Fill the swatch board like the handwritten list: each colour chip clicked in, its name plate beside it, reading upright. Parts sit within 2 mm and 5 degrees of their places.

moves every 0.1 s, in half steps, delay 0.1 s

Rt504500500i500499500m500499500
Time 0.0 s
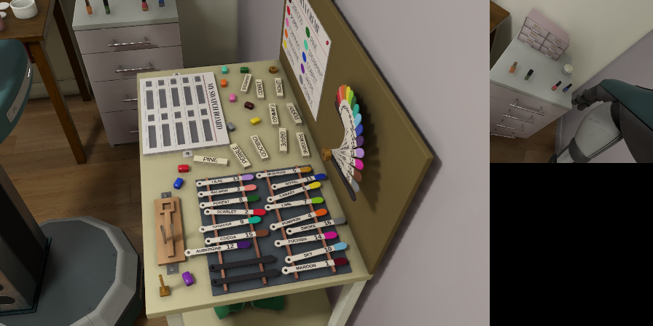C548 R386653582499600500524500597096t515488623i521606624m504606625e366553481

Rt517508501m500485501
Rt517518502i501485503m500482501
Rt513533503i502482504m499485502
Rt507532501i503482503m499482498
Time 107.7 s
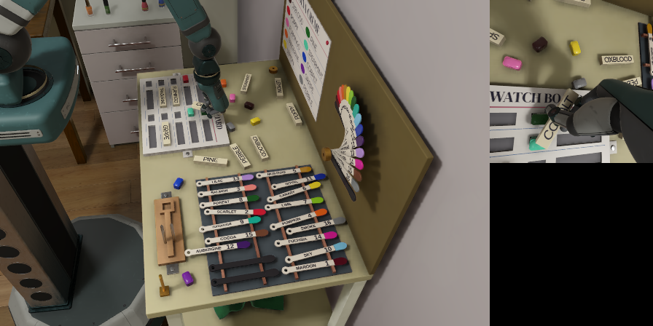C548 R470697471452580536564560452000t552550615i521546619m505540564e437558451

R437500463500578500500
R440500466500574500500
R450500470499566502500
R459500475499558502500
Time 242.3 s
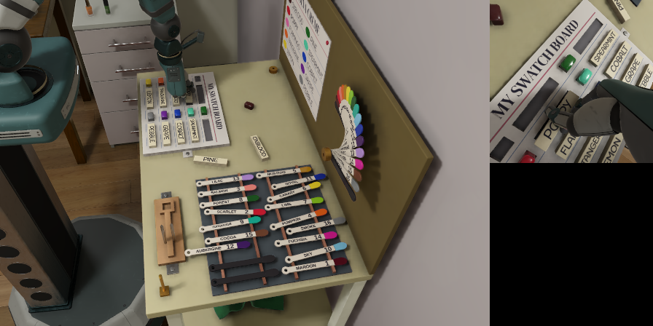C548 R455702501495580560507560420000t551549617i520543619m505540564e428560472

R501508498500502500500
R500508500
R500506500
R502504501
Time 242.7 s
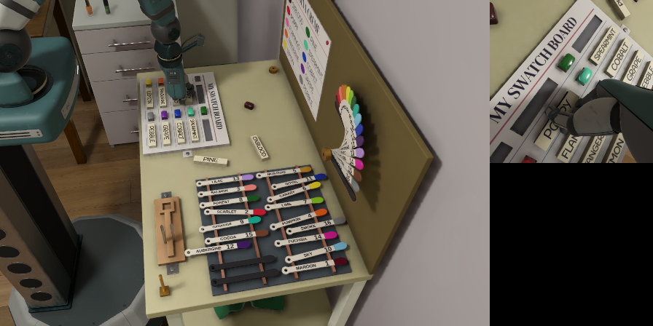C548 R455704501496580560505560420000t551549617i520543619m505540564e429562473

R503504502
hold
R505502504
R503502502
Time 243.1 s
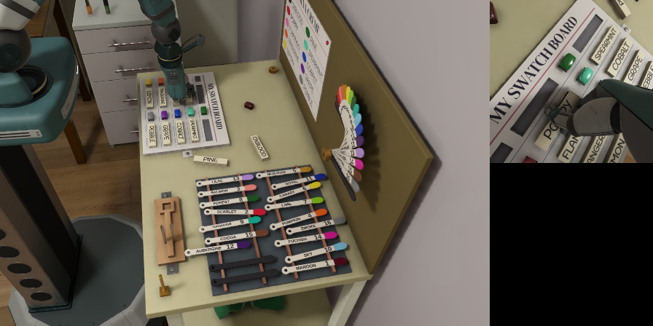C548 R455704501496580560505560420000t551549617i520542618m505540564e429562473

R502502501
hold
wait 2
R500500503
R502502504500498500500
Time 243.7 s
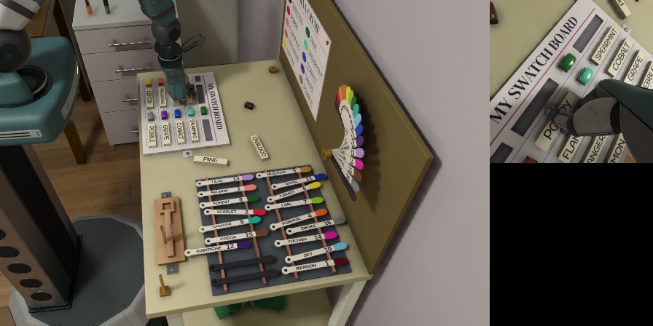C548 R456704501496580560505560420000t551549617i520542618m505540564e429562473

hold
hold
R500500500
hold
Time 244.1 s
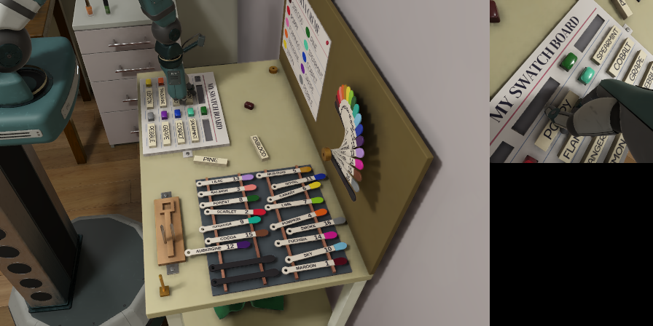C548 R456704501496580560506560420000t551549617i520542618m505540564e430562473

hold
Rt505489502
Rt503489503
Rt501489504
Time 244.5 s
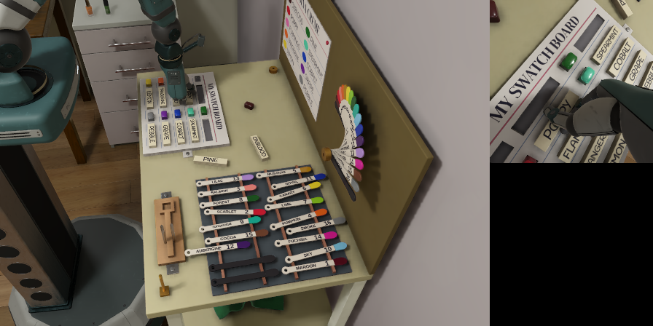C548 R455704501496580560506560420000t553545618i520542618m505540564e429562473

Rt503488502
Rt505490500
Rt506494499
Rt507498498
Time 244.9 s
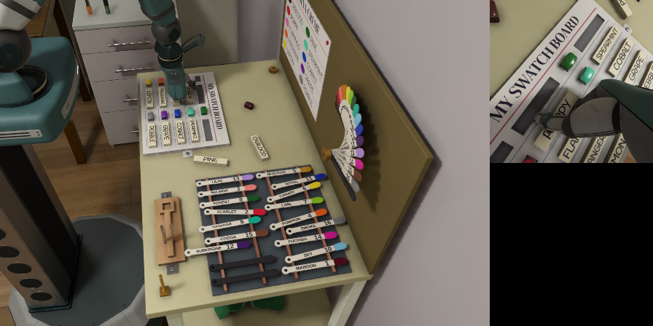C548 R455704501496580560506560420000t558530620i520542618m505540564e429562473

Rt507500497
Rt508500496
Rt508500496
Rt508501496
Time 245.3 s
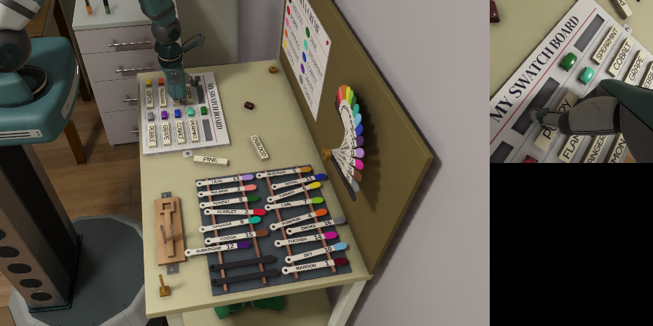C548 R455704501496580560506560420000t568530616i520542618m505540564e429562473

Rt507501496
hold
R499498502
R497496500
